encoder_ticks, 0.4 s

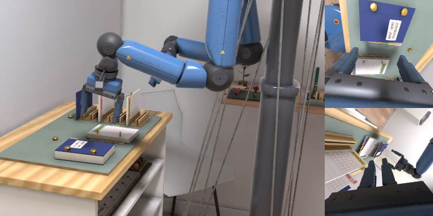R joints 20 -22 117 62 -101 -49, 315 -95 1030, 14 87 -48, -69 43 59, 18. L joints 12 -7 117 11 -102 -105, 418 245 992, 17 -16 -97, 98 -8 19, 94. Torso joints 835. Base. Camera 11 1573 1412, 16 -95 -27, -98 -17 4
2271,1794,3376,2750,895,1487,18,2188,1973,3376,2178,887,856,94,835,0,0,2048

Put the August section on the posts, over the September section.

2291,1875,3392,2660,791,1364,18,2188,1973,3376,2178,887,855,94,835,0,0,2048
